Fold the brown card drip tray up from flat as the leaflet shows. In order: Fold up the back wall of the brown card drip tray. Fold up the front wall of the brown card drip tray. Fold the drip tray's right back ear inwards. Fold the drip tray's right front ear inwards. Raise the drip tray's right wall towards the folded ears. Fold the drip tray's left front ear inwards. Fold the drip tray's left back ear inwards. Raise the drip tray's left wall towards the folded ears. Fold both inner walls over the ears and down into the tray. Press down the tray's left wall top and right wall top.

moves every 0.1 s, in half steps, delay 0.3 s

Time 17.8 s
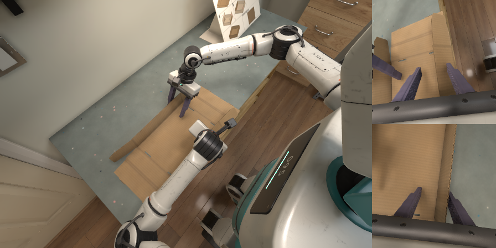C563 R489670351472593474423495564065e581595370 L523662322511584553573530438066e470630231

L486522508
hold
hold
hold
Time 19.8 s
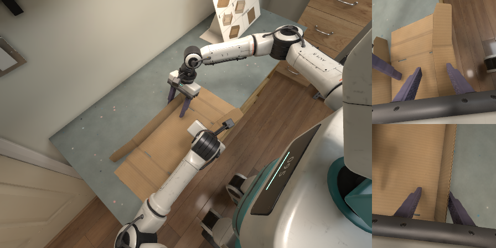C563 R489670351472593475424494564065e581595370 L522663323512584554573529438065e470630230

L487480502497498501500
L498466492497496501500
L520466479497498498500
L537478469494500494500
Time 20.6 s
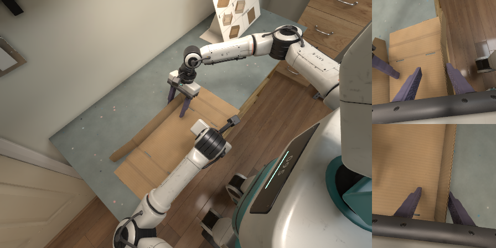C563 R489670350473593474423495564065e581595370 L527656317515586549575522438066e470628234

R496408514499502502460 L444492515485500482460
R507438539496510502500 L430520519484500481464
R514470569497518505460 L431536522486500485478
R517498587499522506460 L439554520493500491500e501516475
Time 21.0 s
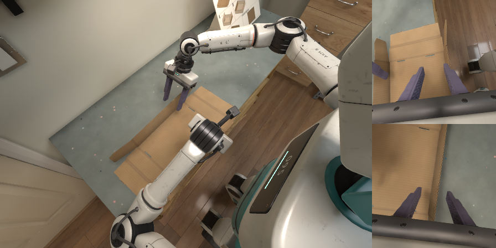C563 R486655352473593474423495564066e579589370 L525648317521588543577513437040e469624237

R515518591501524505460 L447564515499500497495e505524473
R509538587508524507474 L460570509
R504556579512522507500 L474566505
R504572556510516503500 L489554503
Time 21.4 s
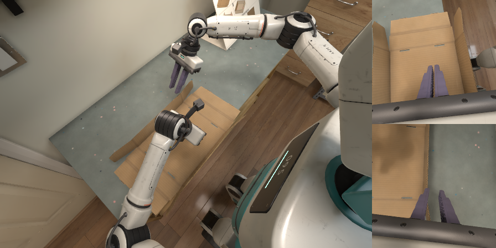C563 R489650368466591477433494574026e585586372 L511657321531588536577499436000e467625231

R502576532506508501500 L497540501
R501550514 L500522500
R500518504
hold
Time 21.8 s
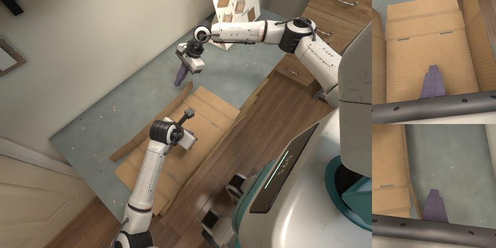C563 R490663383460591488445487582000e589591373 L506670322531588536577500436000e468630227

hold
hold
hold
R537494492496512500500
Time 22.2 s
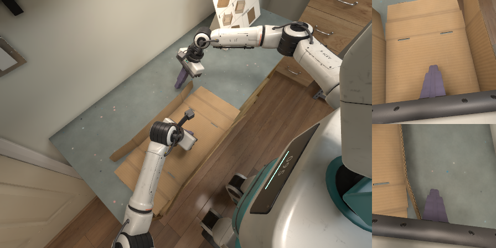C563 R490667383460591489445486582000e589594372 L506670322531588537577500436000e469630226

R574488477491522499500
R582480453489524498500
R568478429489524496500
R542482422487522495500e546476502
R515488425486522496500e516484500
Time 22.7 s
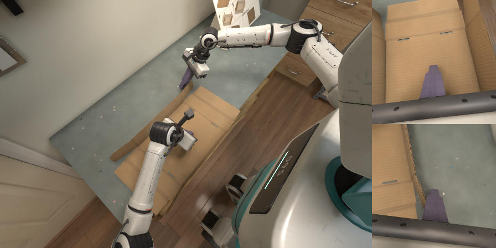C563 R498665381459591490452488587000e599592374 L506670322531588537577500436000e469630226

R488492430488522497500
R473496437489522496500
R459500452489522496500
R454504468488524497500
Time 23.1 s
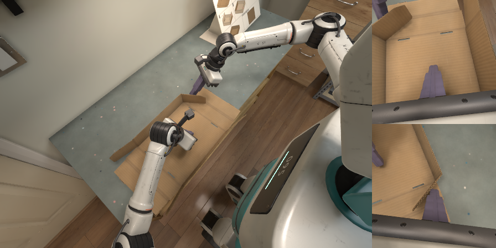C563 R508661365459591490468497595000e610588375 L506670322531588537577500436000e469630226

R465506481488524497500
R485502493488522497500
R531492502484516495500
R573484507478508489500
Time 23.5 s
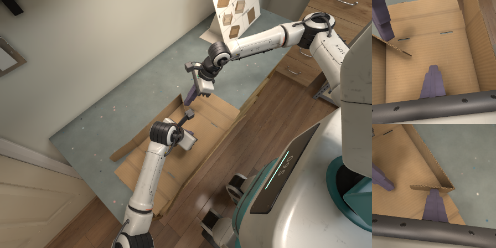C563 R500661354459591489486505599000e601588374 L506670322531588537577500436000e469630226

R590480505477506488500
R592478499478506489500
R590482482481506489500
R586486465486508489500
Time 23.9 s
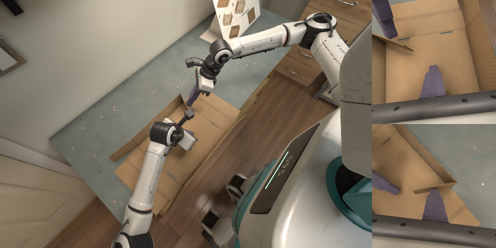C563 R506659354462591483499518598000e605588375 L506670322531588537577500436000e469630226

R584488457488510488500e566486488
R583488454488510488500
R582486453490508489500
R581488451490508489500
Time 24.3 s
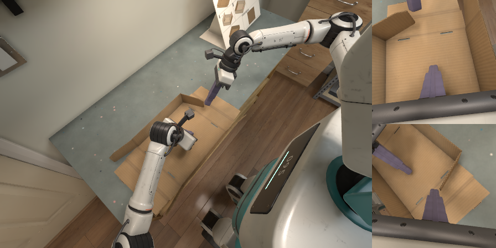C563 R526655350468591473506531595000e622587373 L506670322531588537577500436000e469630226

R579494450488510488500
R578504449487510487500
R568524445483510485500
R555546444481512484500
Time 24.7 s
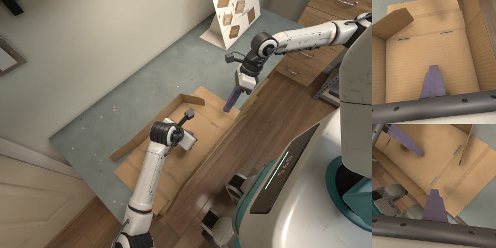C563 R545651339472591468516537592000e638586368 L506670322531588537577500436000e469630226

R534568460487510487500
R515574483492506493500
R484540527494506494500
R455498564497510493500
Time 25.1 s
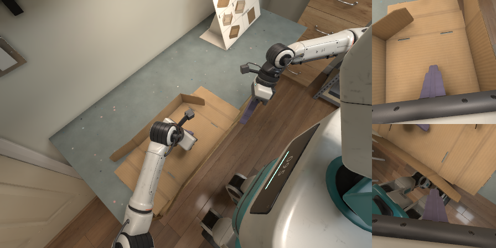C563 R560656327478589460528545585000e648587363 L506670322531588537577500436000e469630226

R436480564499512495500e445494530
R430480547499512495500
R426484523497512493500
R425486501497514493500
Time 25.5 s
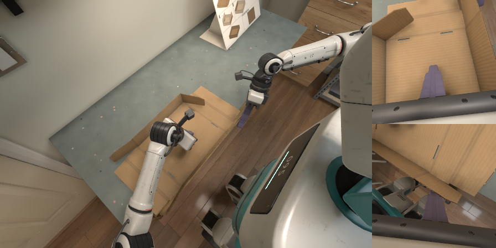C563 R557665331480588457536547581000e643589366 L506670322531588537577500436000e469630226

R432490478499514495500
R443496463498514496500
R460500457498512496500
R475504460498512496500
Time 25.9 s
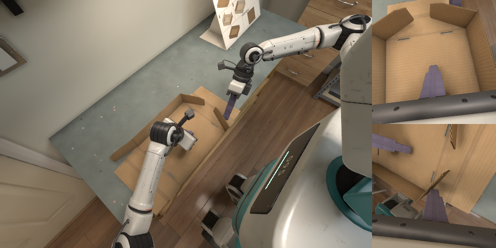C563 R541661336481588457546547576000e628588372 L506670322531588537577500436000e469630226

R488504469498514496500
R496504488499512495500
R508502533510508499500
R518502574524506503500
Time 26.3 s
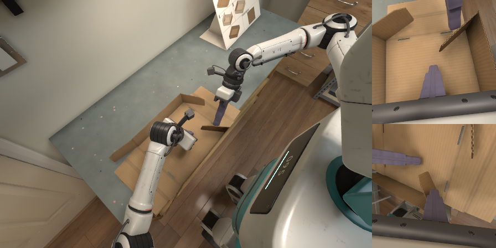C563 R532661328480588458554546570000e617588374 L506670322531588537577500436000e469630226

R526504593529504501500e541482494
R525504594529502499500e532482493
R524506596526502492500
R524510596523502486500
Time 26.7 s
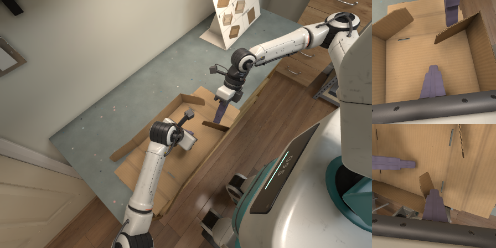C563 R534661334478592467560540570000e620587373 L506670322531588537577500436000e469630226

R524512596521500480500
R524512592519500476500
R521520582518500478500
R517530569516500481500
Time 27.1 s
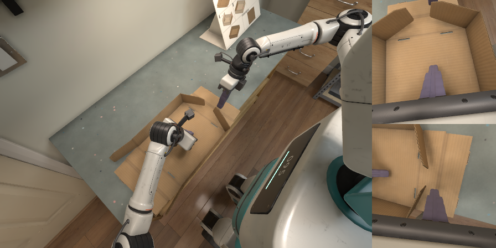C563 R539662355483597485563522575000e625585373 L506670322531588537577500436000e469630226

R510536541509500489500
R501538514
R491528495
R486516485e482496503
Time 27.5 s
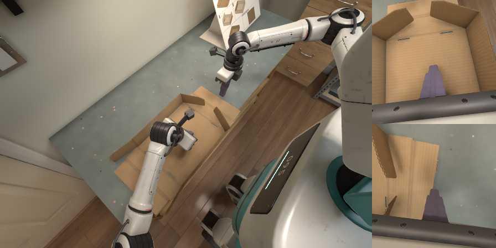C563 R544666373499600498564502576000e619585374 L506670322531588537577500436000e469630226

R486506485e483496501
R488502486
R489480487
R488456486
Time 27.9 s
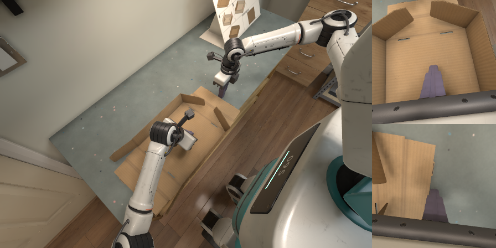C563 R543672373500600500564500576000e616586374 L506670322531588537577500436000e469630226

R485440482
R484440481
R479444476
R477450472
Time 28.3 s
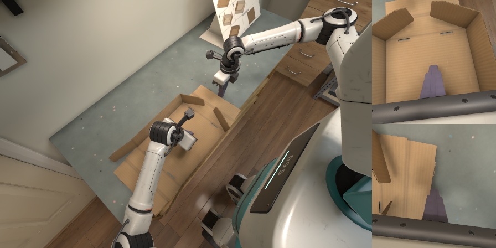C563 R543667372501600501564499576000e615584374 L506670322530588537577500436000e468630226

R477458472
R482472480
R505506508
R529542534e534508497
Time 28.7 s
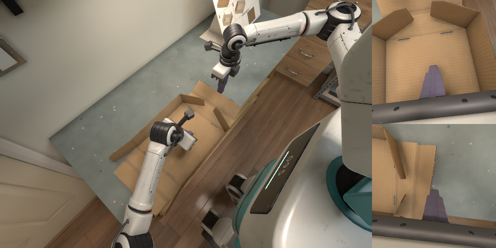C563 R539655368501600501565499576000e613580374 L506670322530588537577500436000e468630226

R532572540e532520498
R524584531e517526499
R512574514e504524500
R502552504
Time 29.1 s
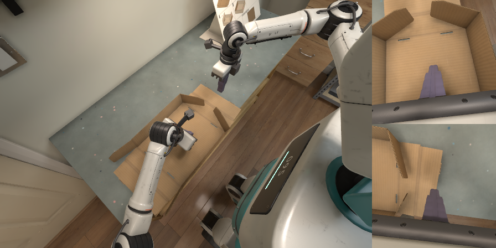C563 R541656370500600500564500577000e615580374 L506670322530588537577500436000e469630226

R498526499
R498508499
R497502501
hold
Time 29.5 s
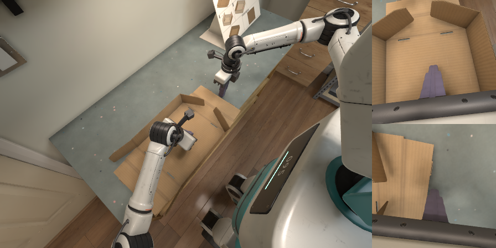C563 R544671374500600499564500577000e617585374 L506670322530588537577500436000e468630226

R498502499
R490502489
R482498480499500502500
R482472480495500513500
R476440474486500527500
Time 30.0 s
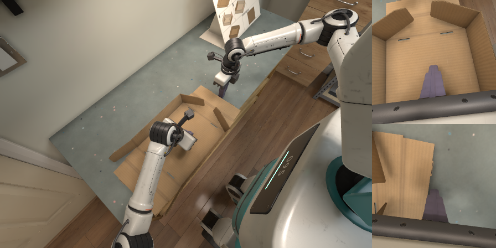C563 R544672373500600500564500576000e616586374 L506670322530588537577500436000e468630226

R467424462482502534500
R455424450482502534500
R449430441488502532500
R450436440493504531500
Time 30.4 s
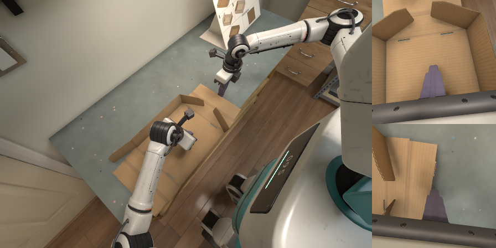C563 R541666370491600496565508576000e621585373 L506670322530588537577500436000e468630227

R452442443505506526500
R455448447516508519500
R451464445520508514500e459480510
R453478446519506511500e442478512
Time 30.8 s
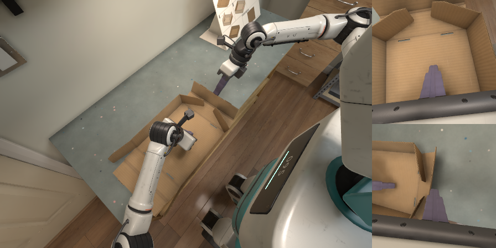C563 R532650359468594489562529573000e628583372 L506670322530588537577500436000e468630226

R471472466e459480506
R486462485503500502500 L503512499
R470476473507500497500 L504492498
R446498446514498492500 L501468491
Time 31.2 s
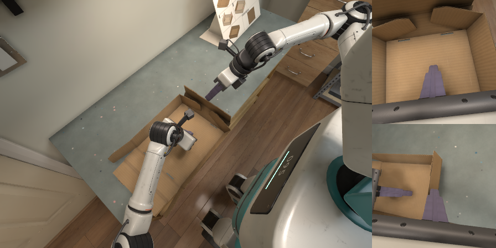C563 R522641347457590505562526574000e620579373 L506670322530588537577500436000e469630226

R436514436517498491500 L485452463498496496500
R440528436516498493500e367482481 L471454431494490494500
R453552446509498496500 L468456418492488493500
R461572456 L469458416492488490500
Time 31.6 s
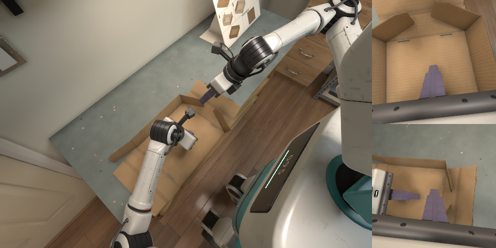C563 R515637340459590511563520575000e605575374 L506667321530588536577500436000e468629227

R469584463500500500500 L468458418492488490500
R471586466 L469460416491486492500e487482429
R477584472 L476468411491488492500
R485580482e471540487 L487478406491488492500
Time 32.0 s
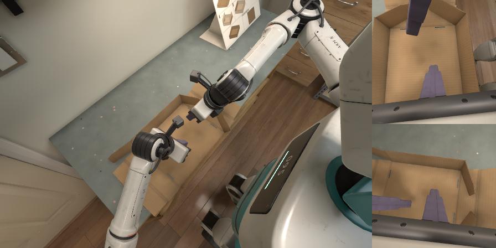C563 R504647328462591518562511577000e581576370 L499657304532588535582493443000e462625213

R493564491e483532490 L494486401491488492500
R499544497 L501494401491490492500
R503524499 L506500401491490492500
L509508403491490492500
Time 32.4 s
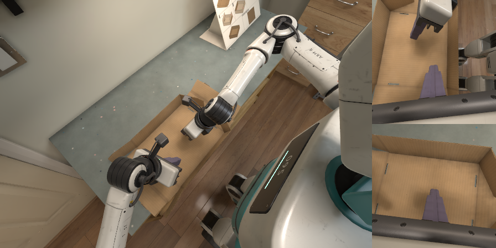C563 R498666322462591518563511577000e571586366 L494650285533588533587485452000e460621195

L516530414489488491500
L526554429487488490500
L522574455491492492500
L513582478494496494500
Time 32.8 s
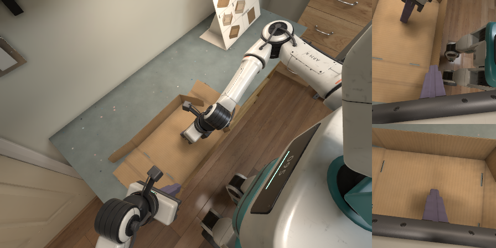C563 R498670321461590518562512577000e570589365 L495649263535588531589478461000e464612171

L506554490
L501518498
L497502501
hold
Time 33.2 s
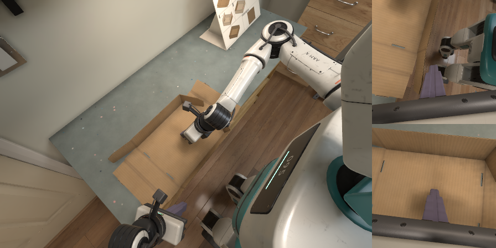C563 R498670321461590518562512577000e570589365 L500664252539588527590470469000e470606159

hold
hold
L464490513495490497500
L431482529491482495500
L429480548491482495500
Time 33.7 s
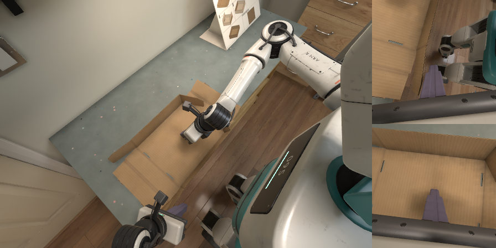C563 R498670321461590518562512577000e570589365 L500667251539588527590470469000e471607158

L442482565491480495500
L464484572491480495500
L487488569491480495500
L509492566491480495500
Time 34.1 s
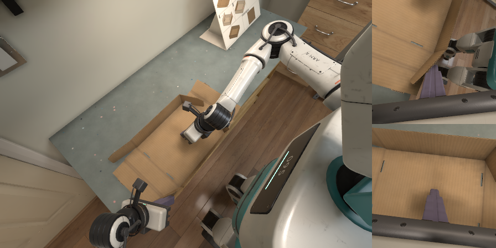C563 R498670321461590518562512577000e570589365 L488663259539588527592465482000e468612165

L527496560491480495500
L538500549493480496500
L540504534493480496500
L531504519492480493500
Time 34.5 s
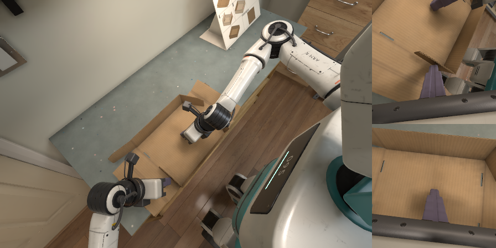C563 R498670321461590518562512577000e570589365 L486660274539588526592460498000e463620182

L509500508494480494500
L461490500501482505500
L413480497509482520500
L393476503510482522500
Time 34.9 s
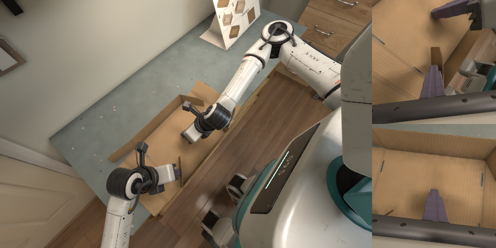C563 R498670321461590518562512577000e570589365 L494661280538588527589457515000e463624191

L391476514508482519500
R502516501499500497500 L397480532506484513500
L404484547502486508500
L406486556501486505500
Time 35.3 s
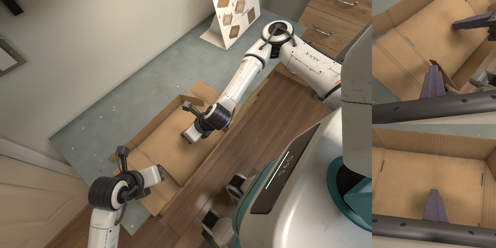C563 R498670321461590518562512577000e570589365 L476656281523591536591467525000e462620185

L406486556501486505500
L408488557501486505500
L410494560502486504500
L420516564502484504500
